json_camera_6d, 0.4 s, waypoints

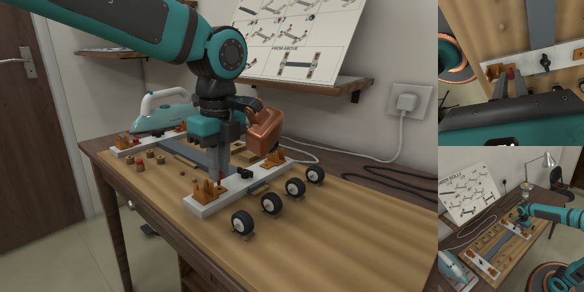R 0 52 514, 2 93 38, 74 -27 62, 16. Camera 1084, -2 -92 -38
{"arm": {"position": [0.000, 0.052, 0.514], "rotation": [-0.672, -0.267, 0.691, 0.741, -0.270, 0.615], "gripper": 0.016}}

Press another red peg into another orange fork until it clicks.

{"arm": {"position": [0.000, 0.058, 0.516], "rotation": [-0.672, -0.265, 0.692, 0.740, -0.271, 0.615], "gripper": 0.000}}
